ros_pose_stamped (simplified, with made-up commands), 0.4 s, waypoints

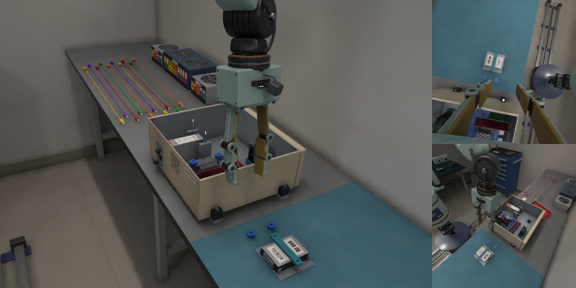R 712 153 1017, -5 -20 -98, -99 -9 7, 73. Base. Camera 283 -414 1512, 44 73 -52, 87 -49 5
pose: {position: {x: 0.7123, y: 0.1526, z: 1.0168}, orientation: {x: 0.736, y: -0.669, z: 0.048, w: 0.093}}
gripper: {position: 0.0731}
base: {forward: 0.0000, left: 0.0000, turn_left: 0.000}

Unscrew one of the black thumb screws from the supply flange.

pose: {position: {x: 0.6591, y: 0.2514, z: 1.0170}, orientation: {x: 0.724, y: -0.617, z: 0.240, w: 0.194}}
gripper: {position: 0.0617}
